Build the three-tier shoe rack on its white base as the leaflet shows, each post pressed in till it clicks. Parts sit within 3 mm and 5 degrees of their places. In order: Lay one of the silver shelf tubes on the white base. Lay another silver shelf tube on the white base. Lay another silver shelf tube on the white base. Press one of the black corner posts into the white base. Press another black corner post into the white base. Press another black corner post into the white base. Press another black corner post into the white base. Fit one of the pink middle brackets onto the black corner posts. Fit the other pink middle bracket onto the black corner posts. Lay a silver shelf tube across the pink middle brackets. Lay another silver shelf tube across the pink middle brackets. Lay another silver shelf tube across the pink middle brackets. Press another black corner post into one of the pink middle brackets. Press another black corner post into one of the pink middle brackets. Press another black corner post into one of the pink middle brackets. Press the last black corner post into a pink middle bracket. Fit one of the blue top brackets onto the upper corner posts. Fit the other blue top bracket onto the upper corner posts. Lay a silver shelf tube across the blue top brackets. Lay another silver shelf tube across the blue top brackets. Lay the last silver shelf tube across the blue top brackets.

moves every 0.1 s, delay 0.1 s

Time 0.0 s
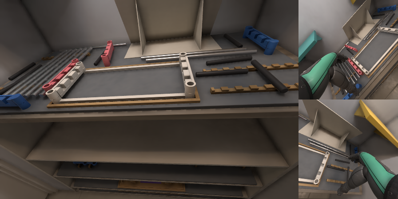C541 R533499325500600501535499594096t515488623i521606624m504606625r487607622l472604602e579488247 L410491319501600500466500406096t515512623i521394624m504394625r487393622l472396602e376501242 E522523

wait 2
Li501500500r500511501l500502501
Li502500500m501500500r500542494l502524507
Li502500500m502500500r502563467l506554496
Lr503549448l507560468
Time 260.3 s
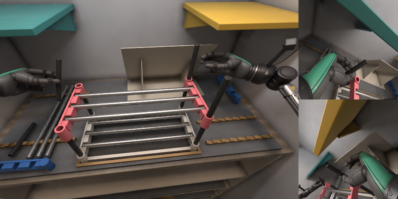C544 R545554356401504487487500599028t515525624i524568626m506568625r490540566l479540559e605578258 L419562340586535538546481413011t515466624i524441625m506440625r490457556l478458551e381572221 E494540

L524467503511512487500
L522469503511512487500
L519475503510512487500
L516483503510512488500
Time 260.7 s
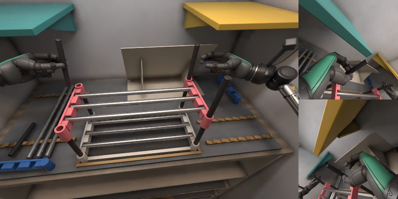C544 R545554356401504487487500599028t515525624i524568626m506568625r490540566l479540559e605578258 L428549341595514526528489405011t515466624i524441625m506440625r490457556l478458551e386578228 E494540

L510497502510510490500
L504509502509508492500
L500510501
L500504500502502498500
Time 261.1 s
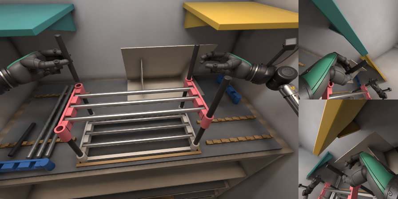C544 R545554356401504487487500599028t515525624i524568626m506568625r490540566l479540559e605578258 L432548342599499514514499401011t515466624i524441625m506440625r490457556l478458551e394585235 E494540

hold
hold
hold
L498501500499500502500
L497503500
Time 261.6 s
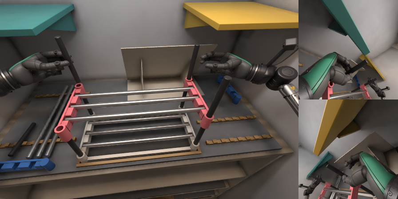C544 R545554356401504487487500599028t515525624i524568626m506568625r490540566l479540559e605578258 L432548342599498514514499401011t515466624i524441625m506440625r490457556l478458551e396586235 E494540

L498504500499500502500
L500505500
L500505500
L500505500
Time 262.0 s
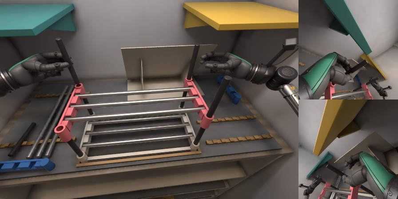C544 R545554356401504487487500599028t515525624i524568626m506568625r490540566l479540559e605578258 L431550342599501514514499401011t515466624i524441625m506440625r490457556l478458551e395586235 E494540

L500504500
L500504500
L500504500
hold
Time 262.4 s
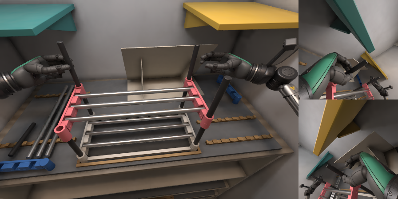C544 R545554356401504487487500599028t515525624i524568626m506568625r490540566l479540559e605578258 L431552342599501514514498401011t515466624i524441625m506440625r490457556l478458551e396587235 E494540

L500501499
hold
L500500500
hold
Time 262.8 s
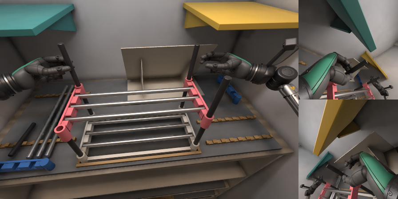C544 R545554356401504487487500599028t515525624i524568626m506568625r490540566l479540559e605578258 L431553342599501514514498401011t515466624i524441625m506440625r490457556l478458551e396587234 E494540

hold
L500503500t503470487i497515494m499514493r500501501l501500501
L500506500t507454472i495524488m498523486
L500509499t509449464i494528485m498527483
L500510499t509449463i494529485r500499500
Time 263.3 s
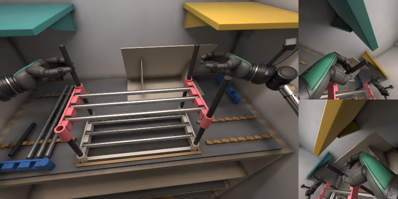C544 R545554356401504487487500599028t515525624i524568626m506568625r490540566l479540559e605578258 L431554342599501514514499401009t515465624i524441625m506441625r490458557l478458552e396587234 E494540

L500512500m497527483r500499499l500500499
L500511501t509450464
L500511500i494530484
L500514500
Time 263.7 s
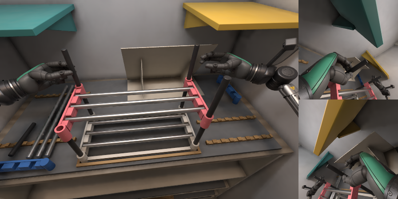C544 R545554357401504487487500599028t515525624i524568626m506568625r490540566l479540559e605578258 L431557342599500514514499401008t516463623i524440625m507441625r490457556l478458551e397589234 E494540

L500516501
L501516502
L501515502
hold
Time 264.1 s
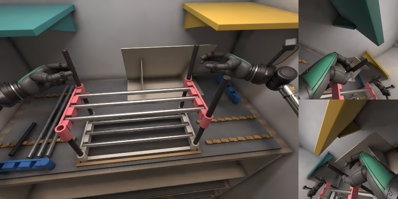C544 R545554357401504487487500599028t515525624i524568626m506568625r490540566l479540559e605578259 L430559342599500514514500401006t519462623i524441625m507441625r490457556l478458551e399590234 E494540

L502509502
L502505502
L502502502
L501500501
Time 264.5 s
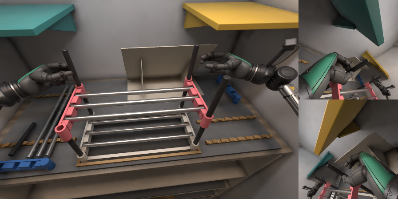C544 R545554357401504487487500599028t515525624i524568626m506568625r490540566l479540559e605578258 L431558342599500514514500401006t519462623i524441625m507441625r490457556l478458551e398589233 E494540

L501500501
hold
Lt507451463
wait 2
Lt503471486i497515494m499514493
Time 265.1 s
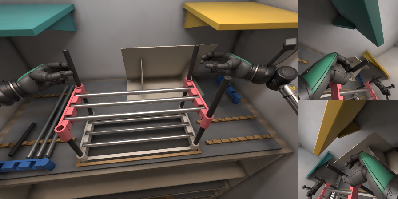C544 R545554356401504487487500599028t515525624i524568626m506568625r490540566l479540559e605578258 L431558342599501514514499401006t518462623i524441625m507441625r490457556l478458551e398589233 E494540

Lt499500500i500501500m500501500
Lt500501500i500499500m500499500
Lt500501500i500498500m499499500
Lt500500499m500498499
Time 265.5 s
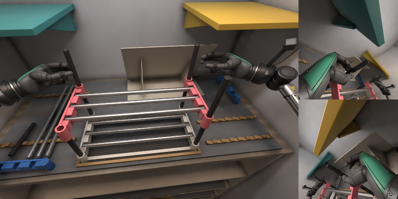C544 R545554356401504487487500599028t515525624i524568626m506568625r490540566l479540559e605578258 L431558342599501514514499401011t518466624i524440626m507440625r490457556l478458551e398589233 E494540

Lt500501499i500498500m500498500
Lt498508500i500492500m500492500r500502503l500501503
Lt497510501i500493500r500503504
Lt497507501i500496500m499496500r500502506l501502506
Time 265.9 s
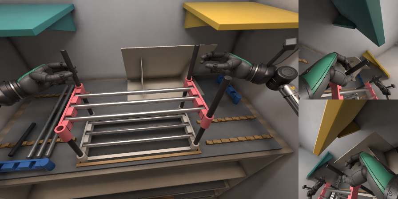C544 R545554356401504487487500599028t515525624i524568626m506568625r490540566l479540559e605578258 L431558342599501514514498401022t517471624i524434626m507434625r490458558l478459552e398589233 E494540

Lt498502501r500500504
Lr500500503l500500503
Lt500499500r500500502l500500502
L492497499499499501500r500500502
L478493497497498502500r500500502
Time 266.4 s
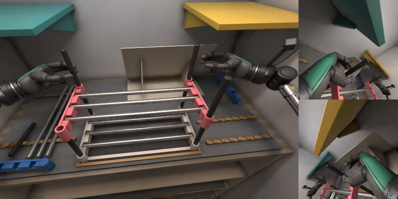C544 R545554356401504487487500599028t515525624i524568626m506568625r490540566l479540559e605578258 L431558342599501514514498401028t515475625i524432626m506432625r490460563l478460558e398589233 E494540

L468494494494495504500r500500502l500500501
L467502491490493507500
L471511489487491509500
L475517488486490510500
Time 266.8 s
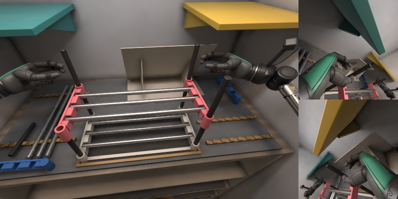C544 R545554356401504487487500599028t515525624i524568626m506568625r490540566l479540559e605578258 L421557340598508519520491402027t515474624i524432626m506432625r490460566l478461559e392584229 E494540

L478521488485490510500
L480522488485490510500
L481522489486490510500
L481521490486491510500
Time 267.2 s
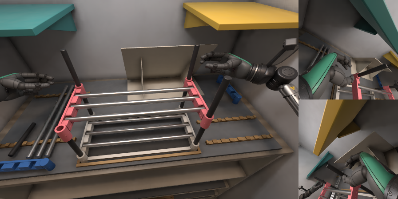C544 R545554356401504487487500599028t515525624i524568626m506568625r490540566l479540559e605578258 L411566335592525529535475410027t515474624i524432626m506432625r490460566l478461559e385577219 E494540

L481520492486491511500
L481518493486490511500
L481518495487489511500
L481516497488489512500
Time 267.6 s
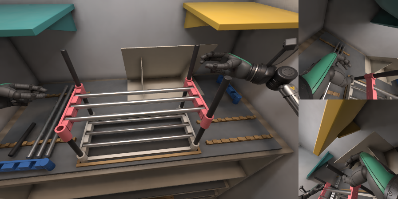C544 R545554356401504487487500599028t515525624i524568626m506568625r490540566l479540559e605578258 L403575331583544534551464422027t515474624i524432626m506432625r490460566l478461559e380569214 E494540

L482515498487490512500e487473502
L482513499487490512500
L482513499487489512500
L484513499488489512500
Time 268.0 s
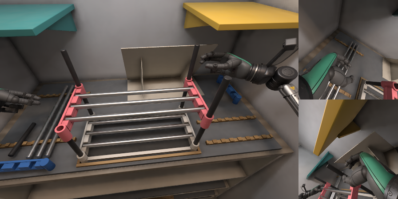C544 R545554356401504487487500599028t515525624i524568626m506568625r490540566l479540559e605578258 L396581330571560535565461435027t515474624i524432626m506432625r490460566l478461559e375559214 E494540

L485512499487490511500
L486511498487490511500
L484511497487489511500
L485512496487489511500
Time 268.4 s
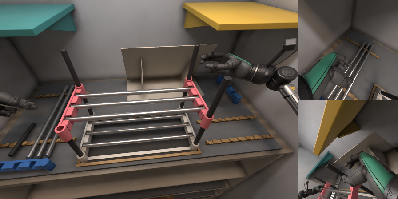C544 R545554356401504487487500599028t515525624i524568626m506568625r490540566l479540559e605578258 L389588330554578531581462455027t515474624i524432626m506432625r490460566l478461559e371547219 E494540

L486512496487489511500
L488513496486489510500
L488512496486489510500
L489512496486489510500
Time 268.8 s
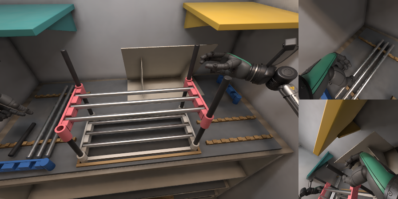C544 R545554356401504487487500599028t515525624i524568626m506568625r490540566l479540559e605578258 L382593328537590523592468475027t515474624i524432626m506432625r490460566l478461559e372551226 E494540

L489513495486489510500
L489513495486489510500
L489513496486489510500
L489514496486490510500
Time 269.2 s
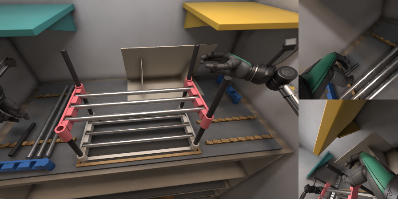C544 R545554356401504487487500599028t515525624i524568626m506568625r490540566l479540559e605578258 L376598325522597509597478495027t515474624i524432626m506432625r490460566l478461559e376558236 E494540

L491516497488491509500
L495519497490492508500
L499516498493495506500
L500509499
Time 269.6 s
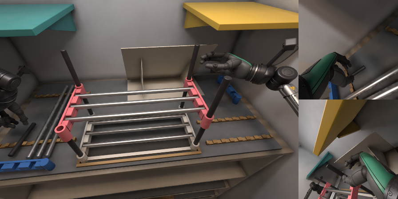C544 R545554356401504487487500599028t515525624i524568626m506568625r490540566l479540559e605578258 L372604323511599495599489510027t515474624i524432626m506432625r490460566l478461559e380562245 E494540

hold
hold
hold
L500506499500499500500
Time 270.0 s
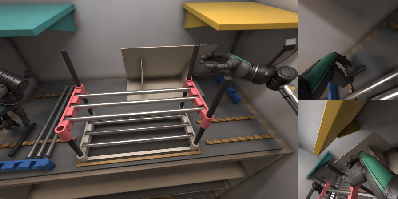C544 R545554357401504487487500599028t515525624i524568626m506568625r490540566l479540559e605578258 L372607323508599491599494513027t515474624i524432626m506432625r490460566l478461559e381563246 E494540

L501513499
L501518499
L501518499501500500500
L500516499
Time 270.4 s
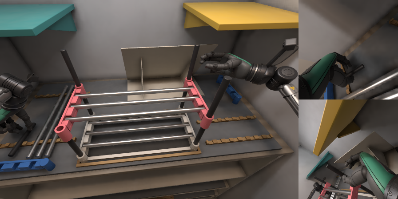C544 R545554356401504487487500599028t515525624i524568626m506568625r490540566l479540559e605578258 L372613322508599490599494514027t515474624i524432626m506432625r490460566l478461559e382565246 E494540

L500514499
L500508499
hold
hold
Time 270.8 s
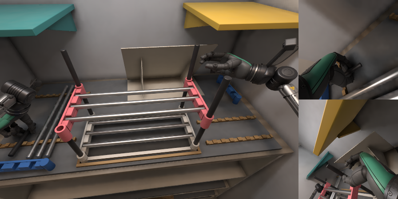C544 R545554356401504487487500599028t515525624i524568626m506568625r490540566l479540559e605578258 L372617322508599491599494514027t515474624i524432626m506432625r490460566l478461559e383567245 E494540

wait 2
Lt500495500i500505500m500504500
L500500500
Lt500495500i500506500m500504500
Lt500496500i500506500m500504500
Lt500496500i500506500m500504500
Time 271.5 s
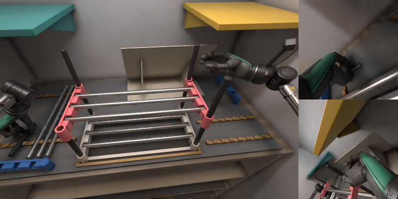C544 R545554356401504487487500599028t515525624i524568626m506568625r490540566l479540559e605578258 L372618322508599491599494514018t515470624i524437626m506436625r490460566l478461559e383566245 E494540

Lt500495500i500506500m500504500
Lt500500499i500501499m500504500
Lt500495499i499504499m500501500
Lt501488496i499506497m500503498r500500498l501500499
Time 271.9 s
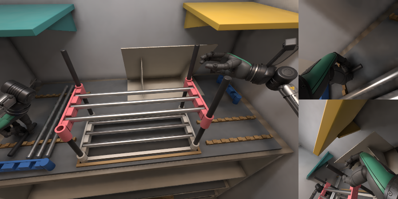C544 R545554356401504487487500599028t515525624i524568626m506568625r490540566l479540559e605578258 L372617322508599491599494514013t515468625i524441626m506440625r490460566l478461559e383566245 E494540

Lt502482494i498509497m500506497r500500497l501500497
Lt502481494i498510497m500507497
Lr500500497l501500497
Li498511496m499508496r500500497
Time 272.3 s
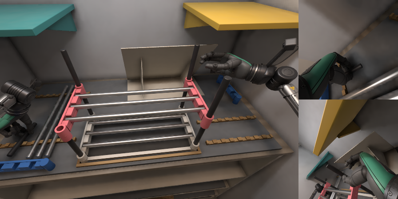C544 R545554356401504487487500599028t515525624i524568626m506568625r490540566l479540559e605578258 L372618322508599491599494514011t515466624i524441626m506440625r490460563l479460557e383567245 E494540

Lt502483494r500500497l500500498
hold
L500497500500501499500m500507497r500500497l500500498
L500486500501503497500
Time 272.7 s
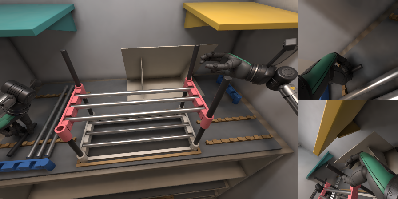C544 R545554356401504487487500599028t515525624i524568626m506568625r490540566l479540559e605578258 L372618322508599491599494514011t515467624i524442626m506440625r490460560l479460554e383567245 E494540

L500474499502505494500r500499498l500499498
L502470497504509490500
L506473496506512487500e485482480
L511478494506513486500r499499499l500499499e485481478
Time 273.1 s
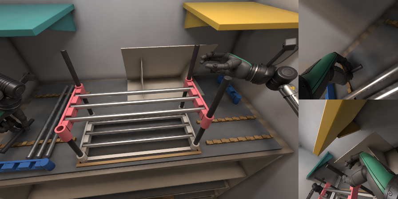C544 R545554356401504487487500599028t515525624i524568626m506568625r490540566l479540559e605578258 L373609322515599494599486507011t515467624i524442626m506440625r491459558l479460552e380563242 E494540

L514480494506513486500
L517482493506514486500
L517482493507514486500t503483494r500499499
L517483493507514486500
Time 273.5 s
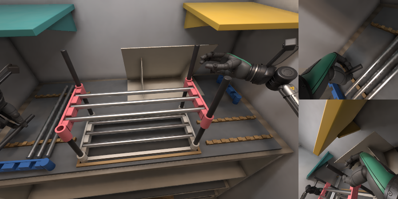C544 R545554357401504487487500599028t515525624i524568626m506568625r490540566l479540559e605578258 L379601320533595498594468486011t515467624i524442626m506440625r490458557l478459551e375556233 E494540

L517483493506513486500
L518484493506513485500
L518484493506514485500
L518483492506514485500
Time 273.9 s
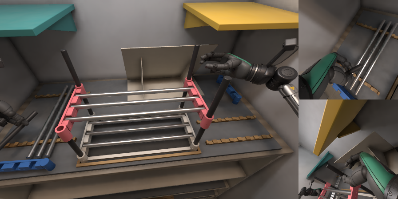C544 R545554357401504487487500599028t515525624i524568626m506568625r490540566l479540559e605578258 L386595318548588499583455468011t515467624i524442626m506440625r490458556l478459551e371547224 E494540

L519482493506514486500
L519482494506513486500
L517482494506512485500
L517482494505513485500
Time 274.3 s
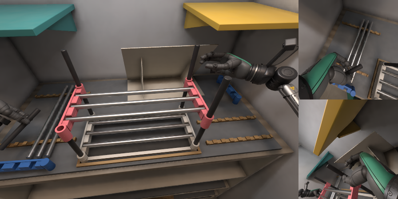C544 R545554357401504487487500599028t515525624i524568626m506568625r490540566l479540559e605578258 L396586315565576495562443447011t515467624i524442626m506440625r490458556l478459551e370524219 E494540

L516482493505514485500
L517482493505514485500
L518481493505513485500
L519481493505513485500
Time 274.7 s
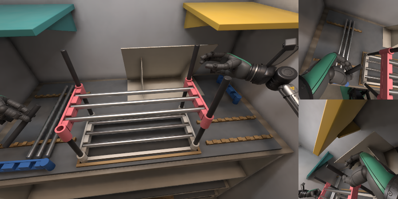C544 R545554357401504487487500599028t515525624i524568626m506568625r490540566l479540559e605578258 L403579312578562487539437432011t515467624i524442626m506440625r490458556l478459551e371521216 E494540

L519481494505514485500
L518481494505514486500
L518481494505514486500
L518480493505513485500
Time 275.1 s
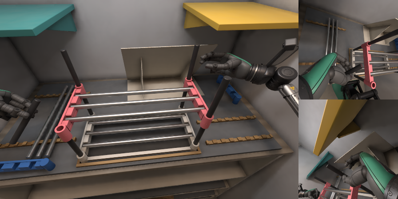C544 R545554357401504487487500599028t515525624i524568626m506568625r490540566l479540559e605578258 L411570309585547476512438423011t515467624i524442626m506440625r490458556l478459551e370525216 E494540

L519480494505513485500
L519480494506513485500
L519480494506513485500
L518480494506513486500
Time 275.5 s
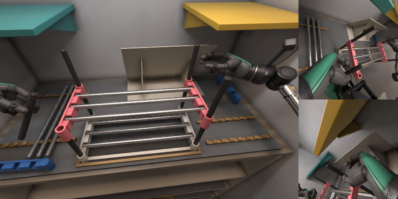C544 R545554357401504487487500599028t515525624i524568626m506568625r490540566l479540559e605578258 L419562306587532463485445418011t515467624i524442626m506440625r490458556l478459551e370531219 E494540

L518480494506514486500
L519480494506513485500
L519479494506513485500
L518479494506513485500
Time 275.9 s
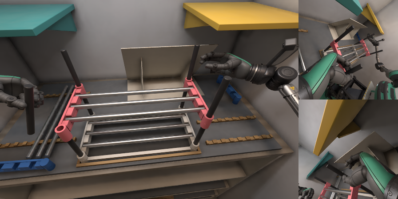C544 R545554357401504487487500599028t515525624i524568626m506568625r490540566l479540559e605578258 L427553303584518449460458419011t515467624i524442626m506440625r490458556l478459551e370540224 E494540

L518480495506513485500
L518481495506513486500
L517482495506513486500e513532522
L516485495506513486500e517535523
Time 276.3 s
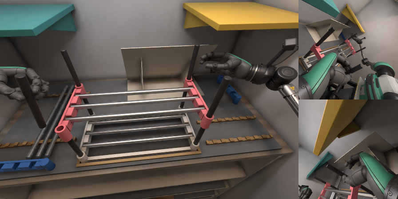C544 R545554357401504487487500599028t515525624i524568626m506568625r490540566l479540559e605578258 L433545301578508438441473424011t515467624i524442626m506440625r490458556l478459551e373551231 E494540

L514490496506512486500e520536523
L509499498505511487500t504483494m499508496e519529519
L504509500504509490500e515522514
L501509500502505494500
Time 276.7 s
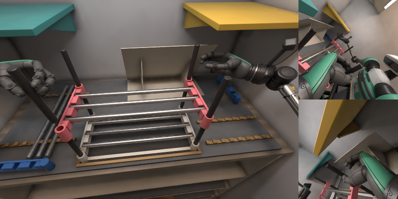C544 R545554356401504487487500599028t515525624i524568626m506568625r490540566l479540559e605578258 L439540299565500424424495435011t515467624i524442626m506440625r490458556l478459551e380564240 E494540

hold
hold
hold
hold
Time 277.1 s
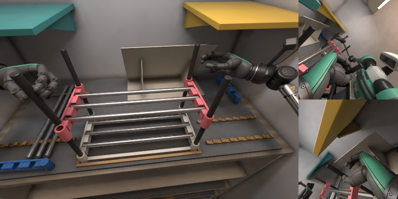C544 R545554356401504487487500599028t515525624i524568626m506568625r490540566l479540559e605578258 L439542299562498421421500438011t516467624i524442626m506441624r490458556l478459551e382567242 E494540

L500502501498500502500
L500504501496500502500
L500505500496500502500
L501505499
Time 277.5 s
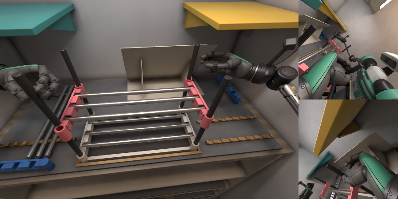C544 R545554356401504487487500599028t515525624i524568626m506568625r490540566l479540559e605578258 L439543299562497421421497438011t516467624i524442626m506441624r490458556l478459551e382567242 E494540

L501505499
L500505500
L500505500
L500504500
